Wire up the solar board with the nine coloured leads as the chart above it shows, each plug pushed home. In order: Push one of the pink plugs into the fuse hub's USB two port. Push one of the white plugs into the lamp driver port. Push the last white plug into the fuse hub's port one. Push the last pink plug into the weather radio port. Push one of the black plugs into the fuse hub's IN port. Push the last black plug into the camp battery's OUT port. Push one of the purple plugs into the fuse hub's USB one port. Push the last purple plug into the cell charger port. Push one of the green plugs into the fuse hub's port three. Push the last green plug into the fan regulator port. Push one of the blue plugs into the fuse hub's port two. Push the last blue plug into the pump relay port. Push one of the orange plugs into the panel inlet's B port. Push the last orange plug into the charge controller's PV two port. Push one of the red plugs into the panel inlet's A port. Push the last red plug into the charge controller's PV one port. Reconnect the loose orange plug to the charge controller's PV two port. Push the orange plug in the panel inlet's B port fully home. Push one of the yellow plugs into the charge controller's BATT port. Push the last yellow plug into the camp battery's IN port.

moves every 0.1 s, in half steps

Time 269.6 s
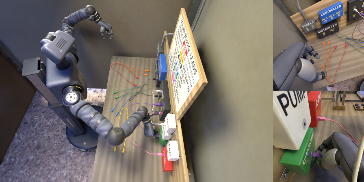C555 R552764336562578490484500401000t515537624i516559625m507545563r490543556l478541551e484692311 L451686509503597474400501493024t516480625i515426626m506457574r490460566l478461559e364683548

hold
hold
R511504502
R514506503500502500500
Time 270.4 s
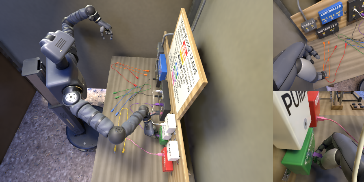C555 R552764337561578488480500402000t515537624i516560626m507545563r490543556l478541551e485693313 L451686509503597474400501493024t516480625i515426626m506457574r490460566l478461559e364683548

R523504506502504499500t507531485
R520506506502502499500t505532484
R520506506
R522506505
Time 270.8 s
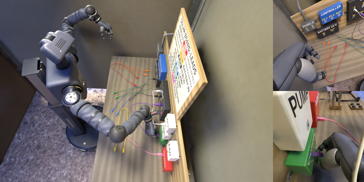C555 R553764337561578486477500403000t511541622i515562626m507545563r490543556l478541551e486693315 L451686509503597474400501493024t516480625i515426626m506457574r490460566l478461559e364683548

R520506506 L506502501
hold
hold
hold
R512506504
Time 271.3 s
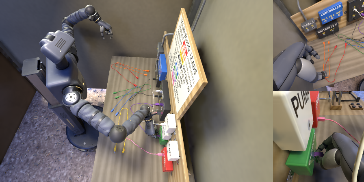C555 R554764337561578486477500403000t510541622i515563626m507545563r490543556l478541551e487693315 L450686509503597474400501493024t516480625i515426626m506457574r490460566l478461559e364683548

R507506503
R502504503
R498504501500500500500 L507500500
L504500499
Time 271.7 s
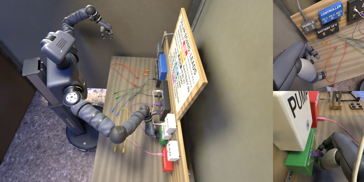C555 R553764337561578486477500403000t512541622i515562626m507545563r490543556l478541551e486693314 L451686509502597474400501493024t516480625i515426626m506457574r490460566l478461559e364683548

hold
hold
R500500500500500500500
hold
hold
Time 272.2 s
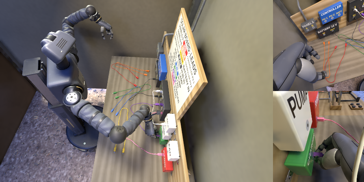C555 R553764337561578486477500403000t512540623i515562626m507545563r490543556l478541551e486693314 L451687509502597474400501493024t516480625i515426626m506457574r490460566l478461559e364683548

Rt506529485
Rt504519492i504477491
Rt501503499i501496499
Rt500499500i499501500
Rt500498500i499502500
Rt500497500i499503500
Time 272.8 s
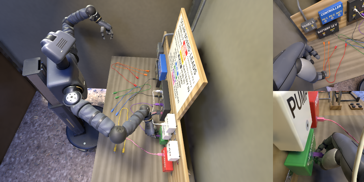C555 R553764337561578486477500403002t512538623i515564626m507545563r490543556l478541551e486693314 L451686509502597474400501493024t516480625i515426626m506457574r490460566l478461559e364683548

Rt501492500i500505499m500500502r500499501l500499501
Rt502483501i500512499r500499502l501498503
R501500502t502485501i500508499m500499507r500498506l501498505
Rt502491501i500504500m500500506r500499504
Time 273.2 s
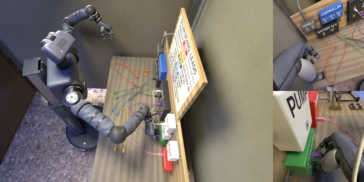C555 R553764337561578486477500403020t512525623i515574625m507544566r490541559l479539554e486693314 L451686509502597474400501493024t516480625i515426626m506457574r490460566l478461559e364683548

Rt503494501m500500506
Rt504495501m500500505r500498503l500501503
Rt505495501r500498503
R498492501t505495501r500499503l500500503
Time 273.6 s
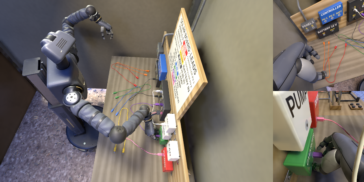C555 R553764337561578486477500403022t512522624i515574626m507544573r490539563l478540558e486693314 L451686509502597474400501493024t516480625i515426626m506457574r490460566l478461559e364683548

R484472505t506494501
R463448510501500502500r500501501
R438430519502500503500t501499500r500501501 L498500501
R419416526502500506500t498502500r500501501
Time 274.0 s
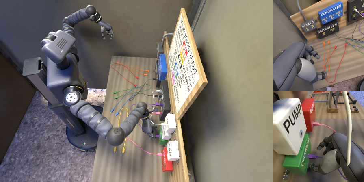C555 R545754339560579487477501403027t518517625i515574626m507544574r490540565l478539559e482689310 L452687509502597474400501493024t516480625i515426626m506457574r490460566l478461559e364683548

R409410533502500506500t497503500
R409414536502502506500e486462490 L500500500
R416426536502504506500e496436505
R421434537500506507500e504410524
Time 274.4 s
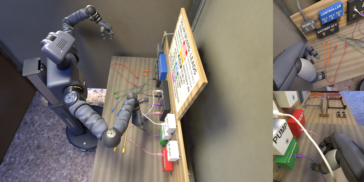C555 R526736346557581488477501403025t515519625i515574626m507544574r490540566l478539559e479680307 L451686509502597474400501493024t516480625i515426626m506457574r490460566l478461559e364683548

R415444548501518504500e516394554
R404454565499534503500e531396587
R398470581499548503500e540408620
R400488592498560501500e539420644
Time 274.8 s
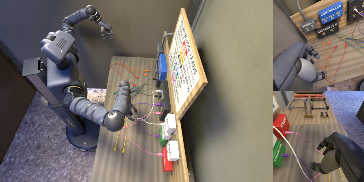C555 R506727359552582477457501410024t515520625i515574626m507544574r490540566l478539559e485659324 L451686509502597474400501493024t516480625i515426626m506457574r490460566l478461559e364683548

R401500598497566499500e531436650
R402502599497568499500e522462636
R410506599499570498500e518488615
R418510598499570498500
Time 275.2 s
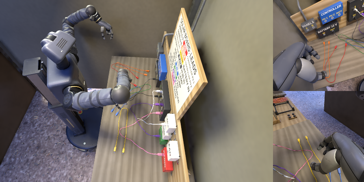C555 R486727379536580453420501440024t515520625i515574626m507544574r490540566l478539559e490650353 L451687509502597474400501493024t516480625i515426626m506457574r490460566l478461559e364683548

R435516597498570501500e519528573
R449522598498570501500e519536559
R466528598498570501500
R480534597497570499500
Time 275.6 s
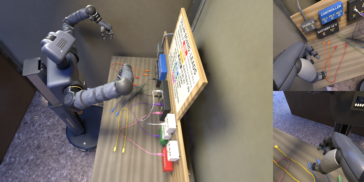C555 R473731399509579440401501486024t515520625i515574626m507544574r490540566l478539559e493656367 L451686509502597474400501493024t516480625i515426626m506457574r490460566l478461559e364683548

R495540594497570499500
R511544593498570501500
R524550592498570501500e522572512
R533554591498570501500e520574506
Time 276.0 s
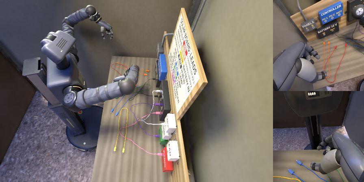C555 R473739419478577441407501536024t515520625i515574626m507544574r490540566l478539559e497668373 L451687509502597474400501493024t516480625i515426626m506457574r490460566l478461559e364683548

R535556587498570501500
R533558584498570501500e511558502
R522564567498566501500e511558483
R508570542500562500500e511548469
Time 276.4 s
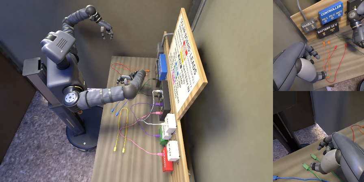C555 R478751436451576457435501576024t515520625i515574626m507544574r490540566l478539559e499681374 L451687509502597474400501493024t516480625i515426626m506457574r490460566l478461559e364683548

R495568518500552500500
R487560502500540500500
R488540496502524499500
R496516498502510499500
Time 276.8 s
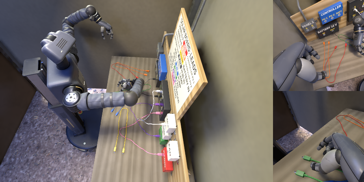C555 R476763439440575473460501592024t515520625i515574626m507544574r490540566l478539559e501687366 L451687509502597474400501493024t516480625i515426626m506457574r490460566l478461559e364683548

hold
hold
R483512492t500502500i500498500
R466524484t500506500i500494500
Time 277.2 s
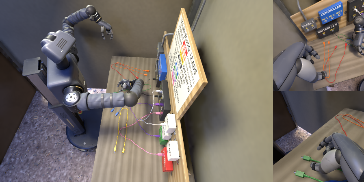C555 R475764439440576474461501592024t515520625i515574626m507544574r490540566l478539559e501687365 L451687509502597474400501493024t516480625i515426626m506457574r490460566l478461559e364683548

R457534482
R461536485500502500500t500506500i500494500
R473534489t500508498i500493498
R486530493t500501500i500499500
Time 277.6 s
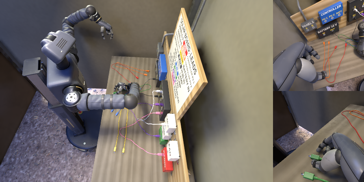C555 R467772435440576474461501592012t515528624i515566625m507544574r490540566l478539559e501690363 L451687509502597474400501493024t516480625i515426626m506457574r490460566l478461559e364683548

R493518497t500499500i500501500
hold
hold
R499506498t498502501i499499501
Rt498503501i499498501 L500500500
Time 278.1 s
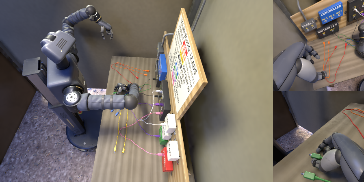C555 R467774435440576474461501592010t516529624i516564625m507544574r490540566l478539559e501691364 L451687509502597474400501493024t516480625i515426626m506457574r490460566l478461559e364683548

R499508498t499504500i500497500
Rt498507499i500495500
Rt498507499i500494500
hold
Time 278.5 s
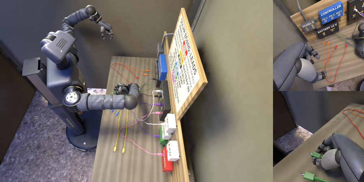C555 R467773436440576475462500592004t516534625i516562626m507544574r490540566l478539559e501692364 L451687509502597474400501493024t516480625i515426626m506457574r490460566l478461559e364683548

Rt499501499i500497499
Rt500512496i502486495m500500499r500500499l501500499
Rt502524490i504475489m500500497r500500497l501500497
Rt503531486i506468484
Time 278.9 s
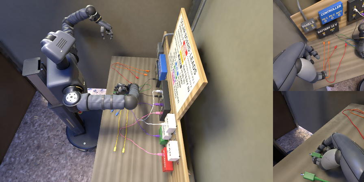C555 R467774435440576475462500592001t517536624i517559626m507544572r490540565l479539558e501692364 L451687509502597474400501493024t516480625i515426626m506457574r490460566l478461559e364683548

Rm500500497r500500497l501500497 L502500499
Rt502528487m500500497r500500497 L500500500
Rm500500497l500500498
Rt503529486m500500497r500500497l500500498
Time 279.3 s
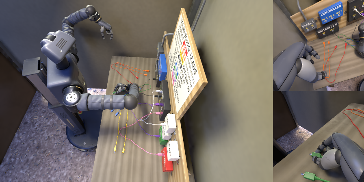C555 R466774435440576474461500592000t516537624i516559625m507544568r490540561l479539555e501692364 L451687509502597474400501493024t516480625i515426626m506457574r490460566l478461559e364683548

hold
R502492499500494500500m500500497r500501497l500501498
R506468501500486500500
R509436503500472500500t502526489i505473487m500500497l500501498
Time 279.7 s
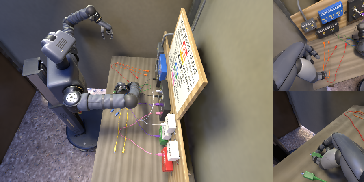C555 R467769435441575470455500589000t516537624i516559625m507544565r490541558l479540552e501690365 L452687509502597474400501493024t516480625i515426626m506457574r490460566l478461559e364683548

R513414498499454498500t501518493i503480492m500500497r500501498
R507414486499442498500t502519493i504480492m500501498l500501499
R498428468498436501500t502522491i504477490r499501499l500501499
R492440455498434501500t503525489i505474488r499502500e494480528
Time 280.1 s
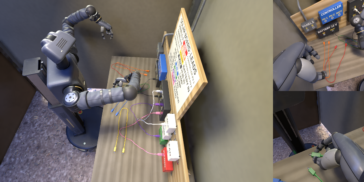C555 R469753430460576449422501562000t515537624i521559626m507545562r490542556l478542551e500680373 L451687509502597474400501493024t516480625i515426626m506457574r490460566l478461559e364683548

R491444449498434501500t504528487i502470485e495484515
R491446446498434501500t506529487i502469484r500501500e497490507
R493448445498434501500t507529486e497488509
R500452445498434501500i506470485
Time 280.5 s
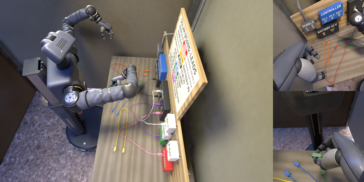C555 R468741418488576436402501519000t515537624i516559625m507545562r490543556l478542551e499677375 L451687509502597474400501493024t516480625i515426626m506457574r490460566l478461559e364683548

R512454445500434500500
R523458444500434500500e489456505
R536464441498434501500e488454500
R547470441498434501500e491460489
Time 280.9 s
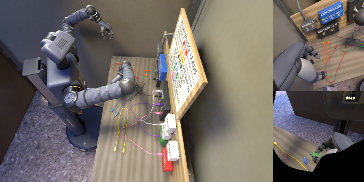C555 R476733406520576438404501471000t517537624i516559625m507545562r490543556l478542551e497669375 L451687509502597474400501493024t516480625i515426626m506457574r490460566l478461559e364683548

R561474439498436501500e486448483
R574478438498436501500e474424481
R584482435500434500500e464412481
R594486436500434500500e471432459
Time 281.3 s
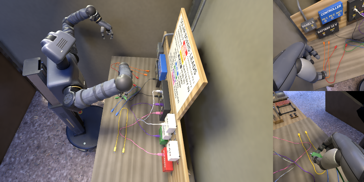C555 R491729395543576451424501435000t517537624i516559625m507545562r490543556l478542551e492655371 L451687509502597474400501493024t516480625i515426626m506457574r490460566l478461559e364683548

R605488434498434501500e485464433
R611492432499434503500e492484414
R614494433501436502500
R612496441500442500500
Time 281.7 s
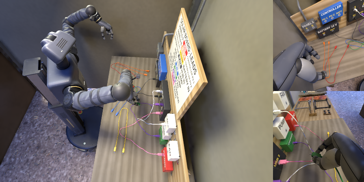C555 R515727382560577476463500407000t517537624i516559625m507545562r490543556l478542551e489649354 L452687509502597474400501493024t516480625i515426626m506457574r490460566l478461559e364683548

R606500455499454498500e493514419
R602506467499468498500
R598512479500478500500
R588516488500488500500e512534478
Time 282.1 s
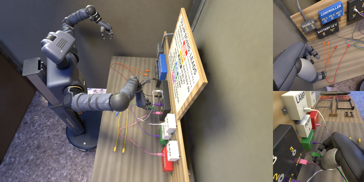C555 R539728375564577493489500401000t517537624i516559625m507545562r490543556l478542551e489653341 L451687509502597474400501493024t516480625i515426626m506457574r490460566l478461559e364683548

R568514494t502529486e517538489
R543512496
R521506499
Rt502526489i506472487
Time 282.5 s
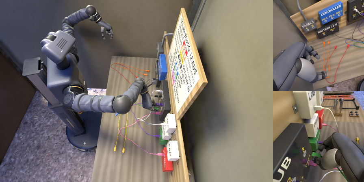C555 R547730374564577493489500401000t517537624i516559625m507545562r490543556l478542551e491658341 L451687509502597474400501493024t516480625i515426626m506457574r490460566l478461559e364683548

Rt501518493i504480492r500501499
Rt500512496i503485495
hold
hold
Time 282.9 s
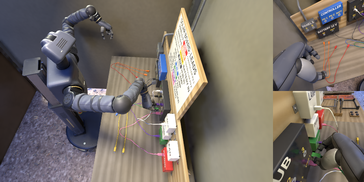C555 R547730374564576493489500401001t516536624i517559626m507545562r490544556l478542551e491658340 L451687509502597474400501493024t516480625i515426626m506457574r490460566l478461559e364683548

hold
hold
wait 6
R508494502503498508500t502514495
R518490502504498514500
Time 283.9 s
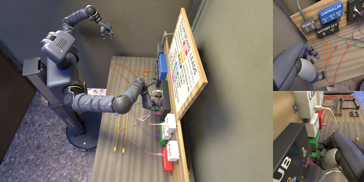C555 R547730374564577493490500401002t516536624i517559626m507545562r490544555l478542551e491658340 L451687509502597474400501493024t516480625i515426626m506457574r490460566l478461559e364683548

R517492501502500511500
R512498500
R507500500
R506500501
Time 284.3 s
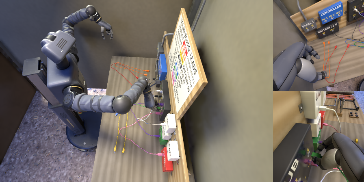C555 R550729375559581495490501401002t516536624i517559626m507545562r490544555l478542551e491658340 L451687509502597474400501493024t516480625i515426626m506457574r490460566l478461559e364683548

R507500500
R507502500500502500500
R507502500t503516494i502483493
Rt504520492i503479491
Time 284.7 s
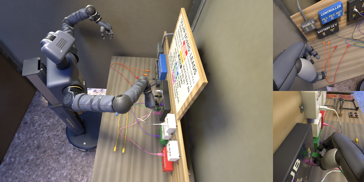C555 R551729375559581494489500401001t516536624i517559626m507545562r490544555l478542551e491658341 L451687509502597474400501493024t516480625i515426626m506457574r490460566l478461559e364683548

R504502499t504523490i503476489
Rt504526489i503473487
Rt505528487i502469484
Rt506531485i503467482
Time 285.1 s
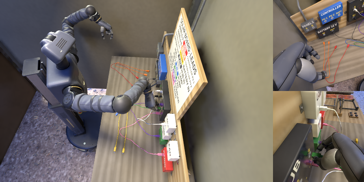C555 R551729375559581494489501401000t515536624i517559626m507545562r490544555l478542551e491658341 L451687509502597474400501493024t516480625i515426626m506457574r490460566l478461559e364683548

hold
Ri507468483
Rt506532484
hold
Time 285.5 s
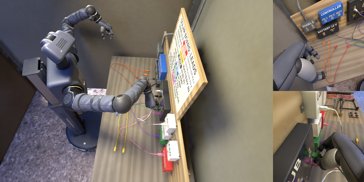C555 R551729375559581494489501401000t516536624i516559625m507545562r490544555l478542551e491658341 L451687509502597474400501493024t516480625i515426626m506457574r490460566l478461559e364683548

R503502498
R506504498 L502500499
R506504498500502500500
R507504500
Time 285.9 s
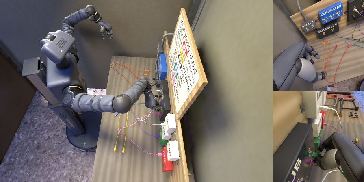C555 R551729375559581494489500401000t516537624i516559625m507545562r490544555l478542551e492659342 L451687509503597474400501493024t516480625i515426626m506457574r490460566l478461559e364683548

hold
R509504499500502500500
R511504502
R511504502500504500500 L503500501
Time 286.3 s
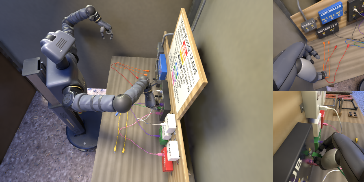C555 R552729375558581493487500401000t516537624i516559625m507545562r490544555l478542551e492659343 L451687509503597474400501493024t516480625i515426626m506457574r490460566l478461559e364683548

R514506503502504499500
R515506505502506499500
R518506505500506500500
R520506506500506500500
